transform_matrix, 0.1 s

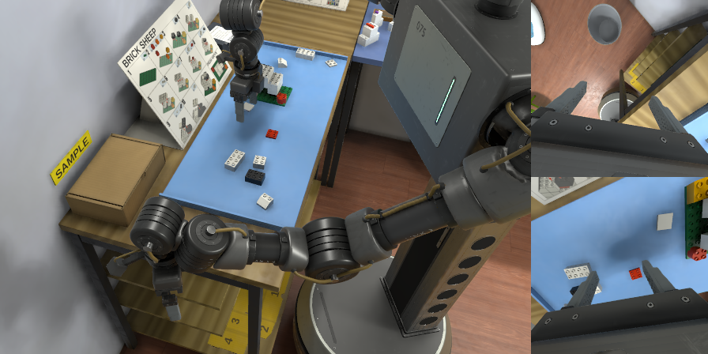R 408 -362 111, 0 0 -100, -56 -83 1, 77. L 638 162 112, 0 0 -100, 0 -100 0, 110. Base. Camera 562 614 927, -14 -65 -75, -98 18 3
right matrix: 0.831 -0.557 -0.004 0.408 -0.557 -0.831 -0.005 -0.362 0.000 0.006 -1.000 0.111; gripper: 0.077
left matrix: 1.000 0.001 0.000 0.638 0.001 -1.000 0.001 0.162 0.000 -0.001 -1.000 0.112; gripper: 0.110
base: 0.000 0.000 0.000

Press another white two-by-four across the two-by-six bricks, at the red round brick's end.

right matrix: 0.819 -0.574 0.003 0.434 -0.574 -0.819 0.000 -0.307 0.003 -0.002 -1.000 0.097
